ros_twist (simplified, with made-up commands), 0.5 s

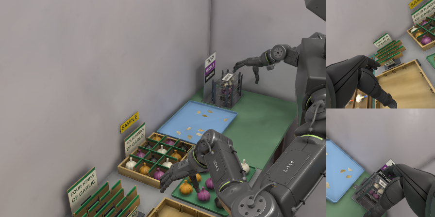R 290 -613 180, 28 -9 -96, 91 -29 29, 81, tips 13 -16 100, 17 95 101, 3 95 102, -11 96 99, -23 94 82. L 436 180 198, 0 0 -100, -100 0 0, 81, tips 13 10 103, 18 -89 104, 3 -90 105, -11 -90 102, -24 -88 86. Base. Camera 264 1099 1033, 20 -83 -52, -98 -22 -3

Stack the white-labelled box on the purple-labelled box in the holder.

finished: true
